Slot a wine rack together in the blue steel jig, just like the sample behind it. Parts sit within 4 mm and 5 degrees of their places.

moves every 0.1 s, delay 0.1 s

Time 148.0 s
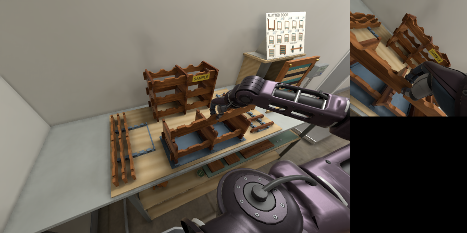C544 R544590349506600502461501592007t513529604i521548605m506549605r491536547l482534546e601545282 E458542

hold
hold
hold
hold
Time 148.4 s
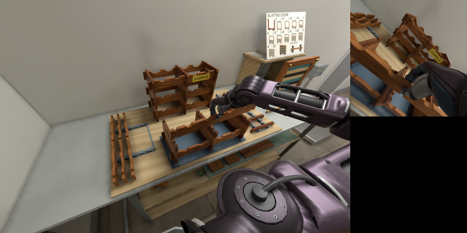C544 R544590349506600502461501592007t513529604i520548605m506548605r491536547l482533546e601545282 E458542

R498509499501502500500
R498519499501503501500
R499524500501503501500
R499522500501503501500
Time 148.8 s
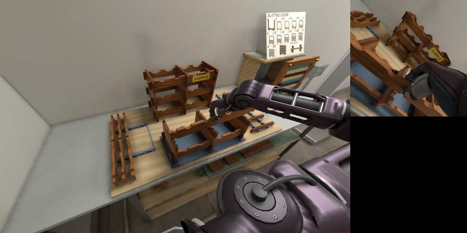C544 R544594349506600503464500593007t513529604i520548605m506548605r491536547l482533546e601545282 E458542

R499516499
R498508499
R499503499
R499500500
